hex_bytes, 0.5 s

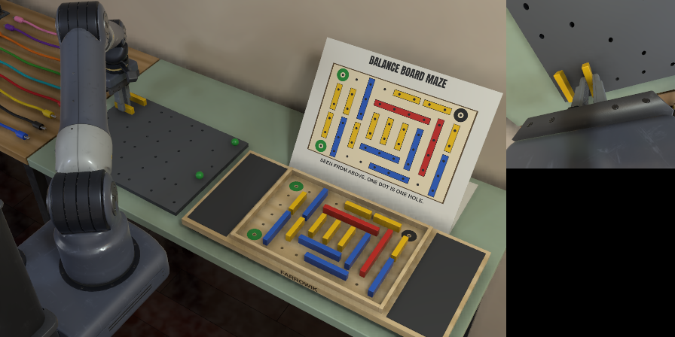R -381 1095 1444, 0 100 -1, -57 -1 -82, 11. Base. Camera 1130, -1 68 73, 100 2 0

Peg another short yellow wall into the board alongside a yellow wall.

9EC83355780780462DFFF800800800
